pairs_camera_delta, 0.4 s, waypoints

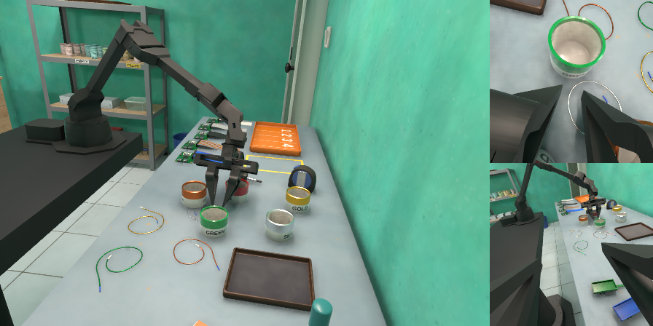R -315 87 211, 22 -9 97, 97 7 -21, 66. L -60 89 708, -18 97 -18, -98 -15 16, 22. Camera 407, 7 -91 -40

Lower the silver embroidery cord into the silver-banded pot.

R: position x=+0 y=+0 z=+0 | L: position x=-1 y=+2 z=+0 rotation rx=+0.0 ry=+0.5 rz=+0.2 grip=-4
